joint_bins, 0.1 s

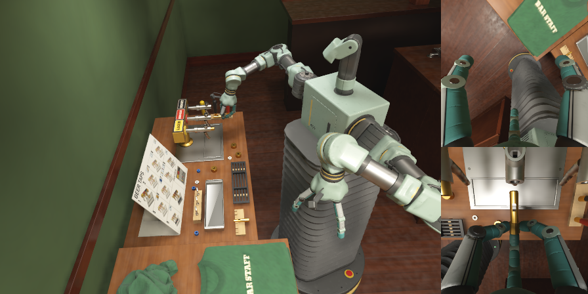R joints 95 106 -109 113 -126 76 -52, 296 -590 182, 24 -9 -97, -75 -65 -13, 12, tips 0 -16 146, 14 8 146, -8 5 143. L joints 129 71 -97 121 -117 140 -33, 334 358 451, 0 0 -100, 84 -54 0, 142, tips 0 82 147, 71 -41 147, -71 -41 147. Torso joints 428. Base. Camera 758 808 1204, -22 -73 -65, -93 35 -8

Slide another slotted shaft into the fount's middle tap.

128 128 128 128 128 128 129 0 128 128 128 128 128 128 128 128 128 128 128 128 128 128 128 128 255 128 128 128 128 128 128 128 128 128 128 128 128 128
